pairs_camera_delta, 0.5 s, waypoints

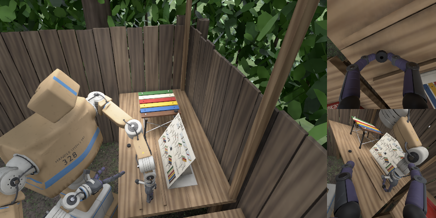R -259 313 1014, 54 -31 78, 81 -4 -58, 126, tips 0 -74 146, 0 74 147. L -76 521 1197, -1 80 60, 22 -58 78, 24, tips 0 21 146, 0 -20 146. Base. Camera 1151, 1 -80 -60

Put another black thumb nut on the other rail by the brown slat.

R: position x=+0 y=+0 z=+0 rotation rx=-0.1 ry=+0.0 rz=+0.0 | L: position x=-5 y=-37 z=-6 rotation rx=-0.9 ry=-4.7 rz=+1.0 grip=-14 thumb thumb_x=+0 thumb_y=-9 thumb_z=-4 index index_x=+0 index_y=+15 index_z=-5 | base forward=+0 left=+0 turn_left=+0.0
